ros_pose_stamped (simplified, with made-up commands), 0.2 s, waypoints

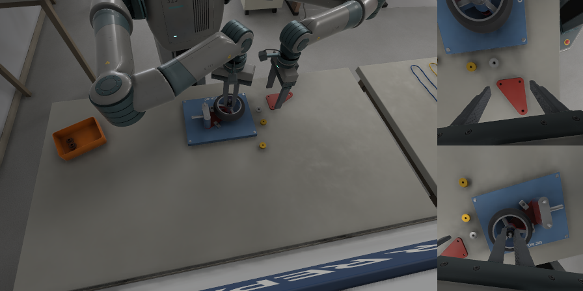R 432 37 865, 0 0 -100, -59 -81 0, 18. L 441 227 826, 0 0 -100, -98 19 0, 96. Base. Camera 896 -216 1508, -42 20 -88, 38 92 2
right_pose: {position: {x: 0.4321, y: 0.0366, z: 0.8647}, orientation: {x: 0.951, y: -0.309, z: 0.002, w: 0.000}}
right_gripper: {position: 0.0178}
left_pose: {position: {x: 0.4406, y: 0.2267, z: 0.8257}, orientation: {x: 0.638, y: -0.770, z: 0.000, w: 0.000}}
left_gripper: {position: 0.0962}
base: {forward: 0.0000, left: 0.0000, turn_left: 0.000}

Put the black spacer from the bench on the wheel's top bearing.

right_pose: {position: {x: 0.4322, y: 0.0371, z: 0.8639}, orientation: {x: 0.951, y: -0.309, z: 0.001, w: 0.001}}
right_gripper: {position: 0.0298}
left_pose: {position: {x: 0.4405, y: 0.2270, z: 0.8257}, orientation: {x: 0.643, y: -0.766, z: 0.002, w: 0.000}}
base: {forward: -0.0001, left: 0.0005, turn_left: 0.001}
